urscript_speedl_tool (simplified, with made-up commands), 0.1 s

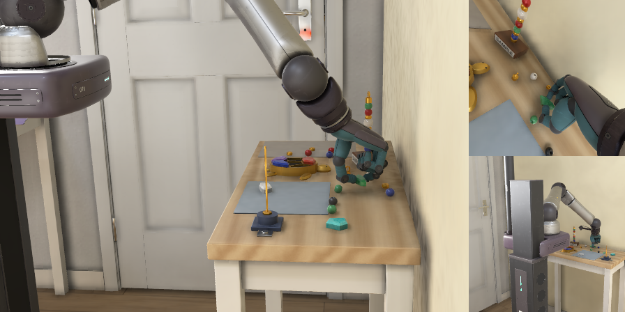R 215 372 1150, 0 100 0, 95 0 30, 6, tips 18 32 106, 18 61 108, 7 44 64, -10 41 58, -22 41 52. Base. Camera 386, -1 26 97, 100 4 0

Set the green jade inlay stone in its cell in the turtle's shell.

speedl(in_tool([0.130, -0.078, -0.060, -0.01, 0.00, 1.44]), a=5)
rq_move(251)
set_thumb([0.000, 0.000, 0.000])
set_index([0.000, 0.000, 0.000])
set_middle([0.000, 0.000, 0.000])
set_ring([0.000, 0.000, 0.000])
set_little([0.000, 0.000, 0.000])
set_base([0.000, 0.000, 0.00])
